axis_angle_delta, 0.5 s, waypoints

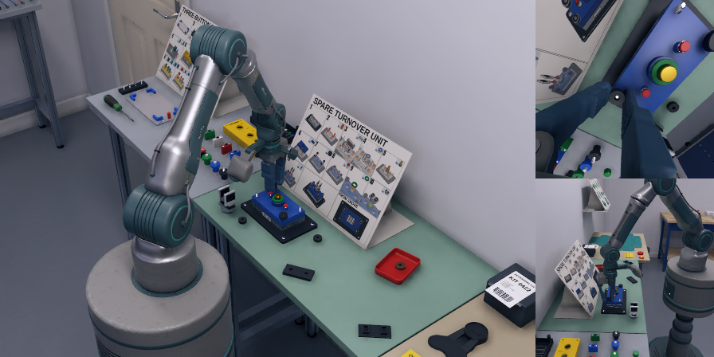R 539 125 926, -1 -1 -100, -100 -9 1, 23. Base. Camera -745 -1081 2218, 59 56 -58, 68 -74 -2

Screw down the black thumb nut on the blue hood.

position: 0.7 1.2 0.0; rotation: 0.00 -0.01 -1.00 68.6; gripper: 0.0
base: 0.0 0.0 0.0
